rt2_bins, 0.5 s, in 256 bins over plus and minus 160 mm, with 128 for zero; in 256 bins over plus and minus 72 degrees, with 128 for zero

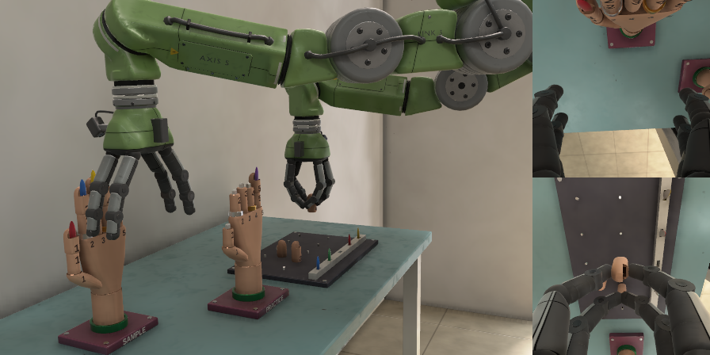R 449 -71 926, 0 -1 -100, -100 -9 0, 13, tips 18 -15 146, 18 13 146, -18 5 146, -18 -6 146. L 423 448 1007, 0 0 -100, 0 -100 0, 126, tips 18 74 147, 18 -74 147, -18 -74 147, -18 74 147. Base. Camera -144 1014 1185, 53 -83 -16, -84 -54 -3

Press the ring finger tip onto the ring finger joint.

0 124 208 178 128 128 128 255 128 128 128 128 128 128 128 128 128 128 128 128 128 128 128 128 128 128 0 128 128 128 128 128 128 128 128 128 128 128 128 128 128 128
